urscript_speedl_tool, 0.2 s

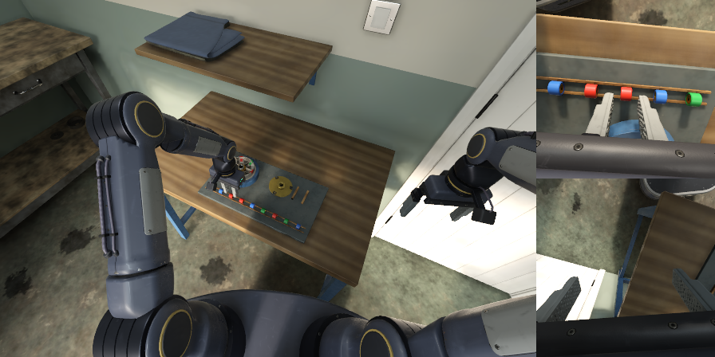R 392 523 285, 0 100 0, -100 0 10, 110. L -135 734 491, 0 100 0, -89 0 46, 28. Base. Camera 784, 0 80 60, 100 0 0

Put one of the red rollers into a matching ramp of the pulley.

speedl(in_tool([0.000, 0.000, 0.000, 0.00, 0.00, 0.00]), a=5) # right
rq_move(0) # right
speedl(in_tool([-0.001, 0.001, 0.045, 0.01, 0.02, 0.00]), a=5) # left
rq_move(235) # left
set_base([0.000, 0.000, 0.00])
